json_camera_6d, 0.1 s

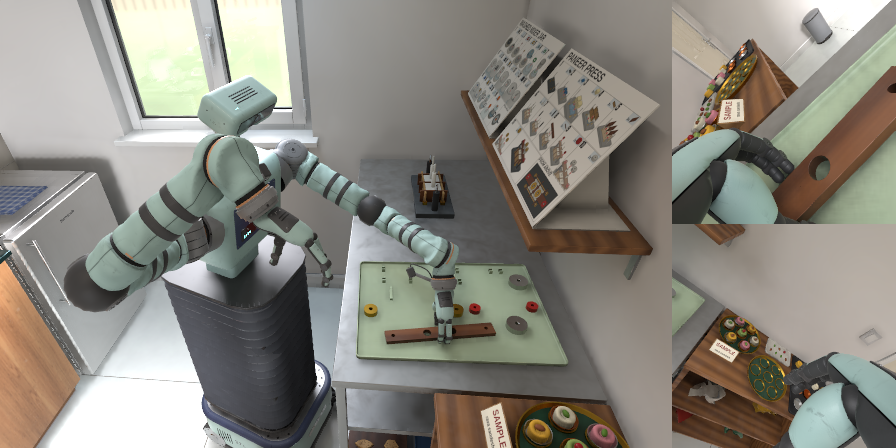R -58 71 670, 4 82 57, 90 23 -38, 81, tips 13 -10 103, 18 89 104, 3 90 105. L 270 278 1083, 4 82 57, -6 -56 82, 46, tips 12 -9 104, 20 -67 105, 6 -69 105. Base. Camera 874, -4 -82 -57
{"right": {"position": [-0.058, 0.071, 0.670], "rotation": [0.443, -0.525, 0.727, 0.896, 0.225, -0.383], "gripper": 0.081, "thumb": [0.013, -0.010, 0.103], "index": [0.018, 0.089, 0.104], "middle": [0.003, 0.090, 0.105]}, "left": {"position": [0.270, 0.278, 1.083], "rotation": [-0.997, 0.071, -0.024, -0.060, -0.565, 0.823], "gripper": 0.046, "thumb": [0.012, -0.009, 0.104], "index": [0.020, -0.067, 0.105], "middle": [0.006, -0.069, 0.105]}, "base": [0.000, 0.000, 0.000]}

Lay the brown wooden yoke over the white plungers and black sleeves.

{"right": {"position": [-0.058, 0.072, 0.670], "rotation": [0.443, -0.525, 0.727, 0.896, 0.226, -0.383], "gripper": 0.081, "thumb": [0.013, -0.010, 0.103], "index": [0.018, 0.089, 0.104], "middle": [0.003, 0.090, 0.105]}, "left": {"position": [0.270, 0.279, 1.084], "rotation": [-0.997, 0.071, -0.024, -0.060, -0.565, 0.823], "gripper": 0.037, "thumb": [0.012, -0.014, 0.104], "index": [0.020, -0.062, 0.105], "middle": [0.006, -0.064, 0.105]}, "base": [0.000, 0.000, 0.000]}
